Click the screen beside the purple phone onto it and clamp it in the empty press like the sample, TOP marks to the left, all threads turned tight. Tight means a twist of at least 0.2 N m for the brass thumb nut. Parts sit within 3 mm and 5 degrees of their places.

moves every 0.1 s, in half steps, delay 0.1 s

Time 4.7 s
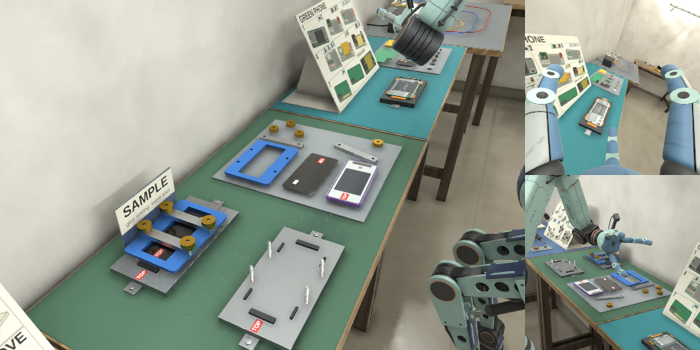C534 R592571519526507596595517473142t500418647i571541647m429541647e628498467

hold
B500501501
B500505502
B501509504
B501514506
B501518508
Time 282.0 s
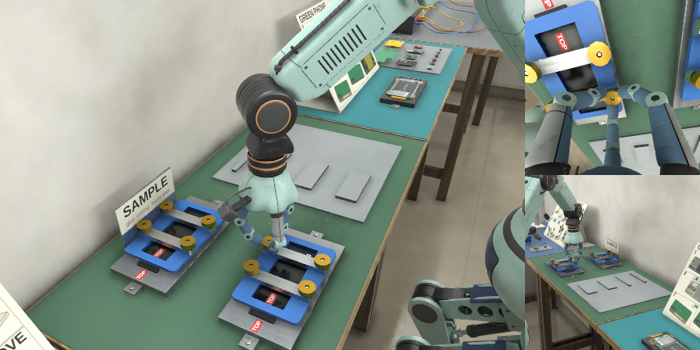C534 R500628385500600500480500598020t500482645i516507646m485511646e571519404

R503500500500518500500i474500486m516476485
hold
Ri474502487m515474485
Rt500513494i481498491m514482489
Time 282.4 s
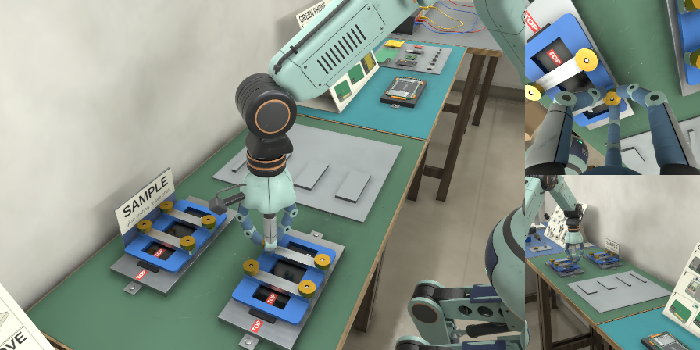C534 R500628385500600500493500600020t500482645i516506645m485512646e571519404

R503498500t500505498i495496498m504494497
R503498500500494500500t500499500i504495500m500504500
R501498499500462500500t500497500i505496500m498505500
R500494500500428500500t500497499i504498499m498505500
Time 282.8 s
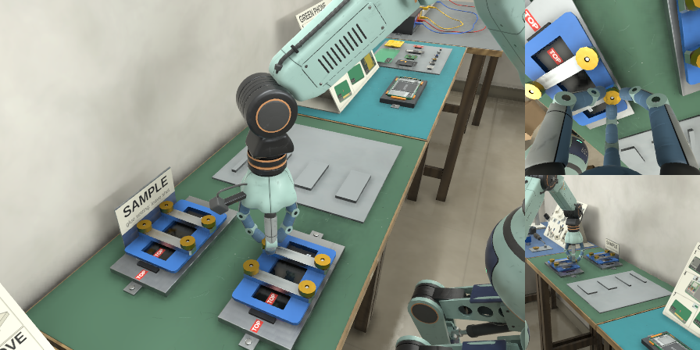C534 R501628385500600500491500600023t500480646i515511646m483509646e572519404

R500482500500412500500i503498499m499504500
R499472496500408500500i502499500
R487474474500408500500t500499501i503501501m499500501
R474482453500408500500t500498501i502503501m498499500
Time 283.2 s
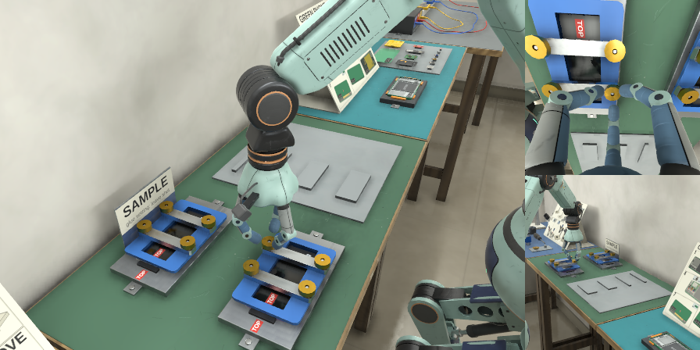C534 R501624385500600500436500577029t500478645i519509645m481514646e573517404

R469492442501408499500t500498501m498499500
R470502446500410500500
R479516462499408499500i501501500
R490528480499416499500
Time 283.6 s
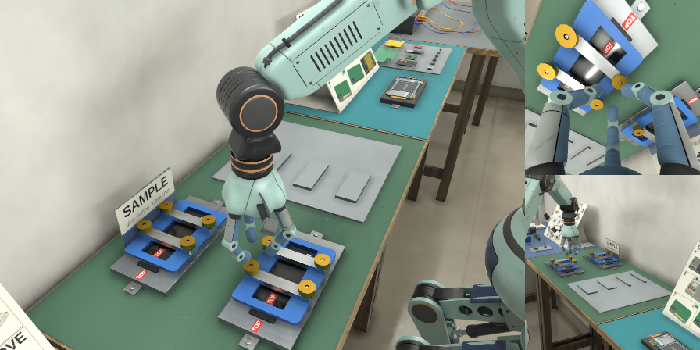C534 R495622374500600500402500518033t500476646i521511646m479513646e569521399

R495528491499446501500i500501500
R499522499
R501512501
hold
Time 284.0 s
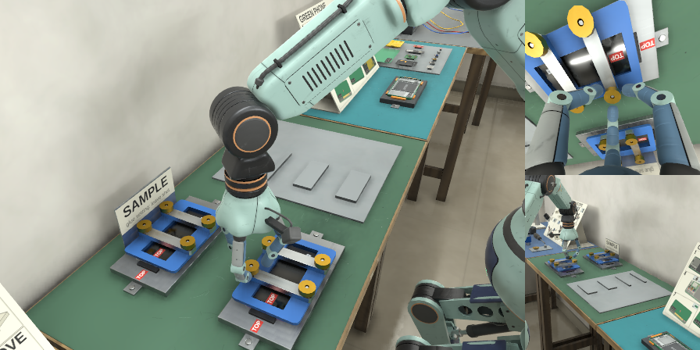C534 R493628371500600500403500478033t500476646i522512646m479513646e566525397

hold
hold
Rt500504500i496498500m503497500
hold
Rt500504500m503498500
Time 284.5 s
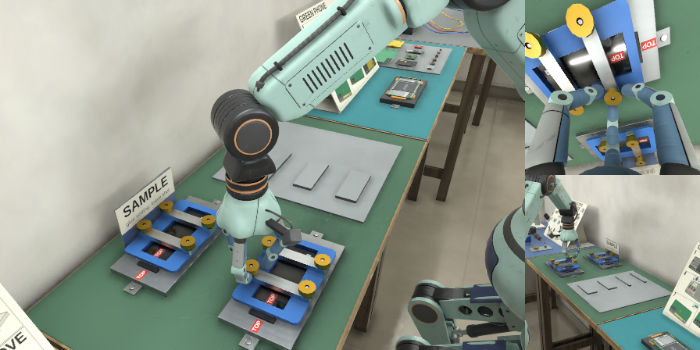C534 R493628371500600500402500478028t500478646i519511646m481511646e566525397

R500500500500502500500t500504500i496498500m504498500
Rt500502499i497498499m503498499
R500500500500504500500t500509496i488493494m512493494
R500500500500508500500t500514493i480489489m519489489
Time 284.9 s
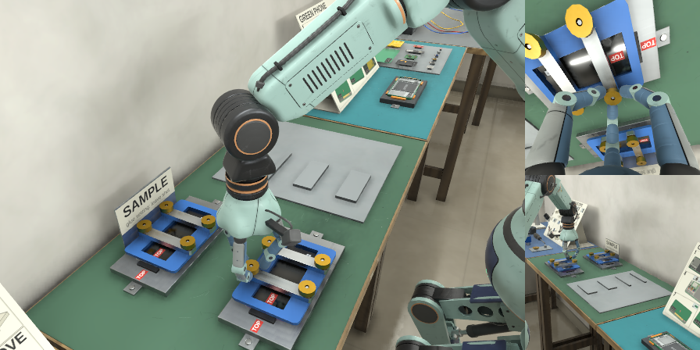C534 R493628371500600500402500479023t500481646i517510646m483510646e566525397

R500500500500516500500t500514493i481489489
R500498500500538500500m517490490
R500498500500558500500t500513494i482490490
R500498500500568500500i482491490m516490490
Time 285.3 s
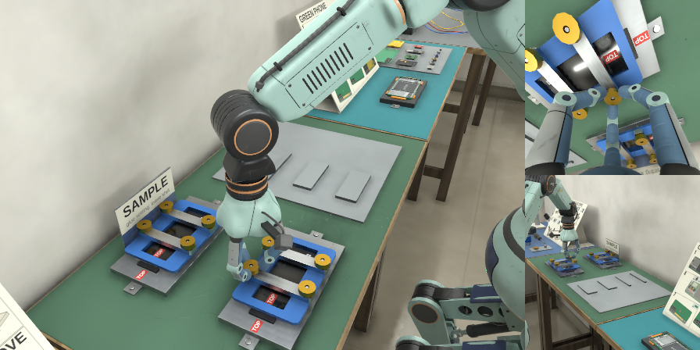C534 R493628371500600500400500500021t500482645i516509646m484509646e566525397

R500498500500568500500
R500498500500568500500
R500498500500564500500
R500498500500540500500
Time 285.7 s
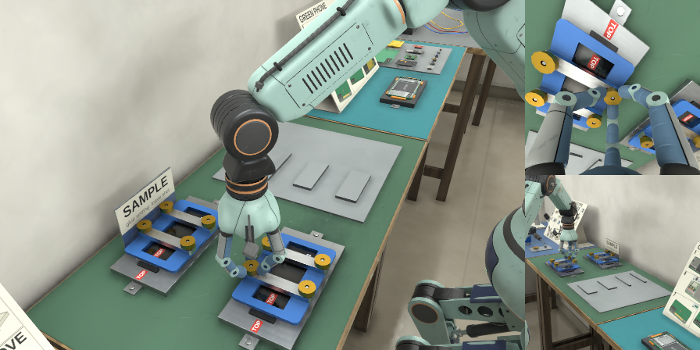C534 R493628371500600500416500554021t500482645i517508646m485510645e566525397

Ri480491489m516488490
Rt500516492i477490487m518487488
Rt500518491i475489485m520485486
R500498500500506500500t500519490i474489484m521484485
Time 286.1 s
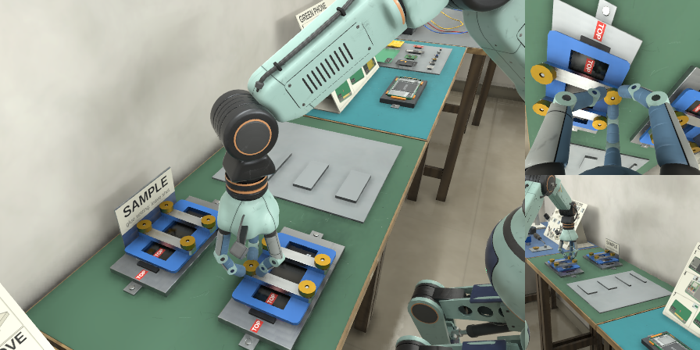C534 R493628371500600500419500559020t500482645i517508646m485510645e566525397

R500498500500530500500
R500498500500550500500t500518490
R500498500500538500500
R500498500500516500500
